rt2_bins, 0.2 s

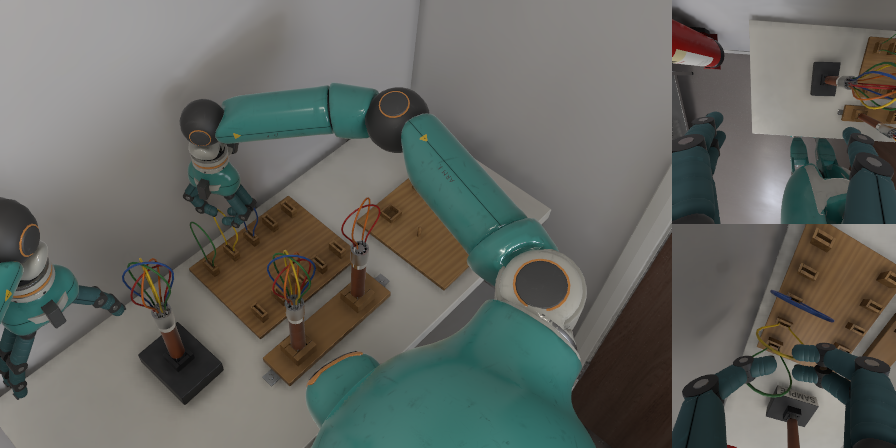R 589 -144 142, 0 1 -100, -90 -44 -1, 14, tips 0 -16 129, 12 16 130, -12 15 131. L 430 209 352, 2 1 -100, 0 -100 -1, 126, tips 0 75 145, 12 -74 147, -12 -74 147. Base. Camera -105 275 1155, 42 -43 -80, -72 -70 0

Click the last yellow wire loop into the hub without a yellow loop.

0 128 128 128 128 128 128 240 128 129 128 128 125 128 128 124 128 128 128 128 128 128 128 0 128 128 128 128 128 128 128 128 128 128 128 128
